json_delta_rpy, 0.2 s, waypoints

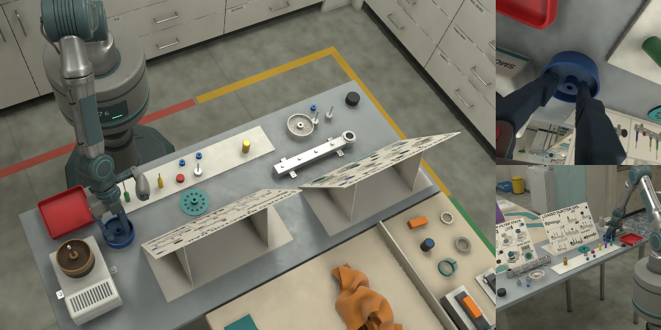R 643 -15 30, 40 12 -91, -30 96 0, 34. Base. Camera 1268 51 1444, -46 22 -86, 28 96 9

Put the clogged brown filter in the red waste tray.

{"arm": {"position": {"x": -0.2, "y": 2.7, "z": 2.1}}, "base": {"forward": 0.1, "left": 0.0, "turn_left": 0.0}}
